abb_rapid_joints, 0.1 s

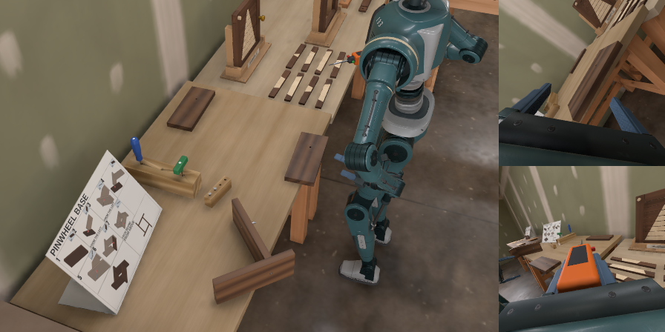R joints -57 6 28 123 -54 65 -110, 212 -235 977, 72 69 -1, 69 -72 0, 42. L joints -1 65 -111 101 -103 -96 -107, 133 300 865, 96 -26 -11, -20 -33 -92, 110. Torso joints 496. Base. Camera -123 1676 2240, 29 -64 -71, -92 -39 -2
T_ROB_R: MoveAbsJ [-56.9,6.1,27.8,122.5,-54.3,65.4,-109.7], vmax, fine, tool0;
T_ROB_R: g_MoveTo 41.7;
T_ROB_L: MoveAbsJ [-0.6,65.4,-110.7,100.7,-103.0,-96.5,-107.3], vmax, fine, tool0;
T_ROB_L: g_MoveTo 110.0;
Set_torso [496.1];
Set_base [0.0,0.0,0.0];

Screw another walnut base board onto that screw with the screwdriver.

T_ROB_R: MoveAbsJ [-56.9,6.0,27.8,122.5,-54.2,65.5,-109.7], vmax, fine, tool0;
T_ROB_R: g_MoveTo 31.7;
T_ROB_L: MoveAbsJ [1.4,63.5,-109.7,100.2,-106.6,-92.9,-115.8], vmax, fine, tool0;
Set_base [-0.2,0.0,0.0];
